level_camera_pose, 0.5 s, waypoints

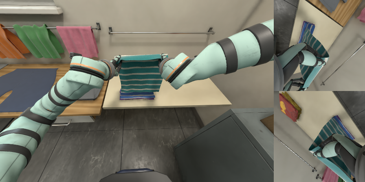R 117 202 386, -3 -20 98, -1 98 19, 0, tips 13 33 106, 19 41 105, 4 42 106. L -74 202 366, 29 -19 94, -5 -98 -18, 0, tips 13 -33 106, 18 -42 105, 6 -41 106. Base. Head -3 34. Camera 1271, 1 74 67, 100 -1 0
R529551346497480598499598519000t500500500i500500500m500500500 L482551341529481594495402482000t500500500i500500500m500500500 B500500500 E500500

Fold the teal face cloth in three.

R527554335502487599500599513000t502524490i497486493m500493496 L479554332534487593495401487000t502475490i498515493m498508496 E500499
